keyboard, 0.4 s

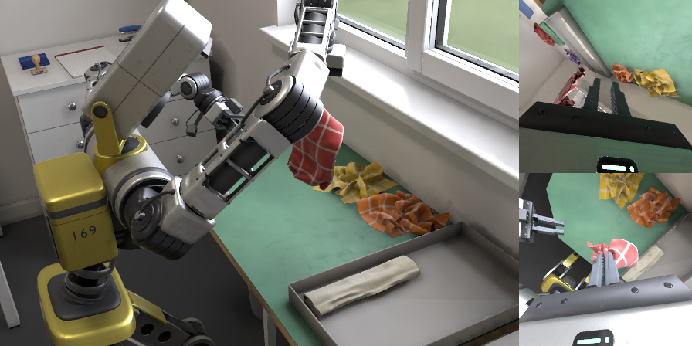R 89 519 1197, -3 97 22, 98 8 -20, 3. L -51 684 1319, 67 54 -50, 29 43 85, 20. Base. Camera 875, -3 50 86, 100 5 0

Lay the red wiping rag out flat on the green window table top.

R> f4 s6 i9 q5 j1 z3 L> d7 r15 w1 k12 q4 j6
